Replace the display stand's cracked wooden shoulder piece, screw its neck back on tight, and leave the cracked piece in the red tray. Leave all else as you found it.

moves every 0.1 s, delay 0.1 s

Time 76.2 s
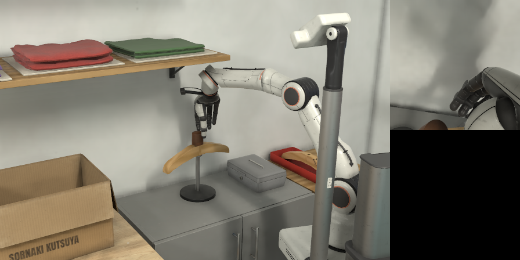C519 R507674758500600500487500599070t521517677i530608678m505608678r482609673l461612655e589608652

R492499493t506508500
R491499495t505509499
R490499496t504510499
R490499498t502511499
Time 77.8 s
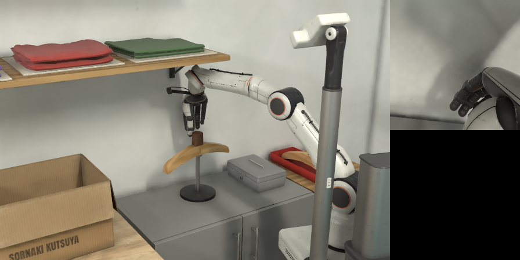C519 R495674763500600500488500599057t524530677i530608678m505608678r482609673l461612655e579619660

R508499510t492497500
R510499509t492496500
R511499507t491494500
R512499504t492492500
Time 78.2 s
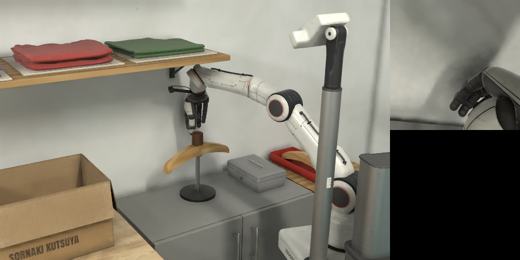C519 R497674768500600500489500599055t522532676i530608678m505608678r482609673l461612655e579620662

R513499502t493490500
R514500500t495489500
R513500497t497487500
R512500494t500488500
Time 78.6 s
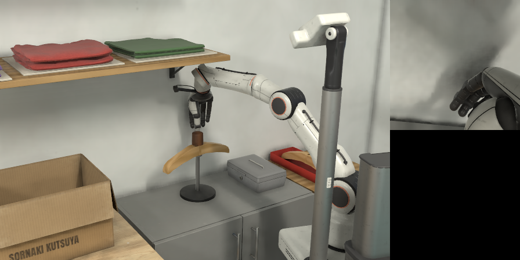C519 R502674769500600500488500599057t516530676i530608678m505608678r482609673l461612655e583617661

R511500492t502487500
R510500490t504487501
R508500489t505488501
R505499488t507490501
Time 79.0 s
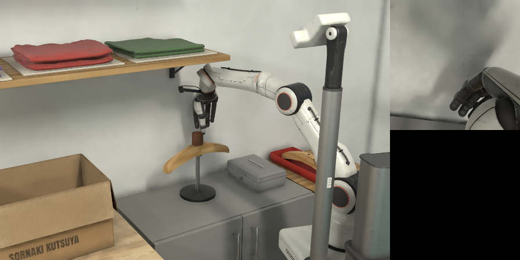C519 R507674767500600500488500599064t515523676i530608678m505608678r482609673l461612655e587612658

R504499488t508493501
R504499492t509496501
R504499497t510499501
Rt509501501
